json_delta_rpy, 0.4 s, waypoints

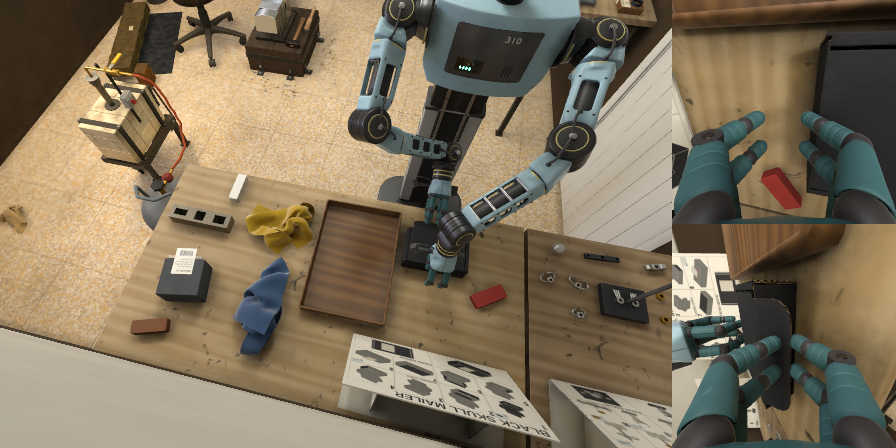R 386 -17 42, 86 2 -51, -51 -1 -86, 7, tips 19 -10 129, 19 13 133, -19 13 133, -19 -11 129. L 570 2 65, 18 1 -98, -98 -2 -18, 36, tips 18 25 131, 19 -28 131, -19 -27 131, -19 25 131. Base. Camera 969 -183 1054, -44 -12 -89, -24 97 -1

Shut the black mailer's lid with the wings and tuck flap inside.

{"right": {"position": {"x": -3.8, "y": -0.8, "z": 5.5}, "rotation": {"roll": -0.2, "pitch": 2.5, "yaw": -0.2}, "grip": 0.00, "thumb": {"thumb_x": 0.0, "thumb_y": 6.6, "thumb_z": -1.9}, "index": {"index_x": 0.0, "index_y": -21.7, "index_z": -10.1}, "middle": {"middle_x": 0.0, "middle_y": -21.7, "middle_z": -10.1}, "ring": {"ring_x": 0.0, "ring_y": 14.7, "ring_z": -5.3}}, "left": {"position": {"x": -4.7, "y": -1.3, "z": -5.2}, "rotation": {"roll": 0.0, "pitch": 0.4, "yaw": -0.3}, "grip": 0.48, "thumb": {"thumb_x": -0.1, "thumb_y": 16.9, "thumb_z": 1.0}, "index": {"index_x": 0.0, "index_y": -0.6, "index_z": -0.1}, "middle": {"middle_x": 0.0, "middle_y": 0.3, "middle_z": -0.1}, "ring": {"ring_x": 0.0, "ring_y": 17.5, "ring_z": 1.0}}, "base": {"forward": 0.0, "left": -0.1, "turn_left": 0.0}}
